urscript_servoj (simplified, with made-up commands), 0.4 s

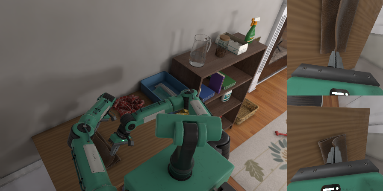R joints 75 35 -91 114 80 -56 77, 489 0 72, 0 51 -86, 0 86 51, 2. L joints 88 -10 -113 44 87 -98 -126, 697 -4 70, 0 51 -86, 1 86 51, 2. Torso joints 655. Base. Camera -177 371 1158, 57 -49 -66, -62 -78 4
right: servoj([1.3015, 0.6110, -1.5897, 1.9869, 1.3995, -0.9799, 1.3504])
right: rq_move(250)
left: servoj([1.5423, -0.1798, -1.9808, 0.7717, 1.5247, -1.7055, -2.2062])
left: rq_move(250)
set_torso([0.655])
set_base([0.000, 0.000, 0.0000])

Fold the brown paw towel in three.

right: servoj([1.2210, 0.6789, -1.5932, 1.9717, 1.3979, -0.8891, 1.2425])
right: rq_move(255)
left: servoj([1.4465, -0.3138, -2.0207, 0.5460, 1.4741, -1.7101, -2.2709])
left: rq_move(255)
set_base([0.000, 0.000, -0.0002])
